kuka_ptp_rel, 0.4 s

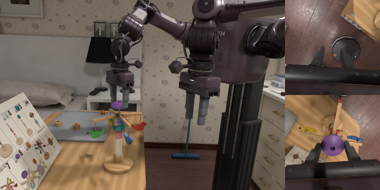R joints 112 7 -121 75 -68 28 -39, 554 -38 269, 0 1 -100, -28 96 1, 59. L joints 128 53 -126 109 -79 19 140, 460 279 307, 0 0 -100, 0 -100 0, 40. Torso joints 802. Base. Camera 878 732 520, -47 -85 -25, -88 47 4

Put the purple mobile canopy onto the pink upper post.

R: PTP_REL {A1 -0.95, A2 -0.08, A3 -0.26, A4 -0.13, A5 0.63, A6 -0.76, A7 0.17}
R: GRIP(48.7)
